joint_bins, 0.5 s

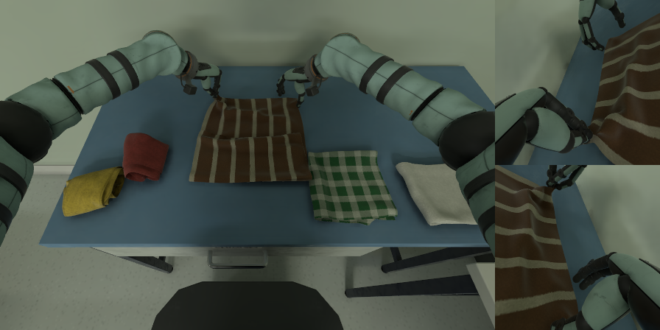R joints 75 39 -58 62 95 -59 6, 677 -124 831, 0 0 -100, 73 68 0, 54, tips 12 6 105, 18 72 105, 3 72 106. L joints 79 40 -65 64 98 -51 4, 678 94 846, 5 -5 -100, -71 71 -7, 0, tips 11 -37 104, 17 -36 103, 3 -40 106. Torso joints 194. Base. Head 0 48. Camera 168 0 1297, 52 0 -86, 0 -100 0

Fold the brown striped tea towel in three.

124 124 128 122 125 133 122 170 128 128 128 128 128 128 128 128 128 128 128 128 128 128 128 128 0 128 128 128 128 128 128 128 128 128 128 128 128 128 128 128
